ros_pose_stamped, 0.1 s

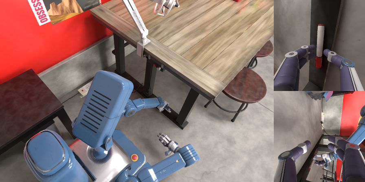R 490 -107 173, 0 97 -25, 0 25 97, 46, tips 0 -32 145, 12 31 147, -12 31 147. L 776 76 73, 47 -2 -88, -88 -5 -47, 21, tips 0 20 146, 12 -18 147, -12 -19 147. Camera -26 -311 1491, 43 40 -81, 71 -70 3
right_pose: {position: {x: 0.4902, y: -0.1073, z: 0.1733}, orientation: {x: 0.000, y: -0.792, z: -0.611, w: 0.000}}
right_gripper: {position: 0.0460}
right_thumb: {thumb_x: 0.0000, thumb_y: -0.0322, thumb_z: 0.1454}
right_index: {index_x: 0.0115, index_y: 0.0311, index_z: 0.1469}
right_middle: {middle_x: -0.0115, middle_y: 0.0306, middle_z: 0.1468}
left_pose: {position: {x: 0.7756, y: 0.0760, z: 0.0727}, orientation: {x: -0.701, y: 0.671, z: -0.181, w: 0.162}}
left_gripper: {position: 0.0213}
left_thumb: {thumb_x: 0.0000, thumb_y: 0.0200, thumb_z: 0.1458}
left_index: {index_x: 0.0115, index_y: -0.0181, index_z: 0.1467}
left_middle: {middle_x: -0.0115, middle_y: -0.0187, middle_z: 0.1467}

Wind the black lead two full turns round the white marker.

right_gripper: {position: 0.0457}
right_thumb: {thumb_x: 0.0000, thumb_y: -0.0323, thumb_z: 0.1462}
right_index: {index_x: 0.0115, index_y: 0.0310, index_z: 0.1470}
right_middle: {middle_x: -0.0115, middle_y: 0.0310, middle_z: 0.1469}
left_pose: {position: {x: 0.7756, y: 0.0765, z: 0.0716}, orientation: {x: -0.704, y: 0.668, z: -0.180, w: 0.162}}
left_gripper: {position: 0.0211}
left_thumb: {thumb_x: 0.0000, thumb_y: 0.0201, thumb_z: 0.1458}
left_index: {index_x: 0.0115, index_y: -0.0175, index_z: 0.1468}
left_middle: {middle_x: -0.0115, middle_y: -0.0188, middle_z: 0.1467}
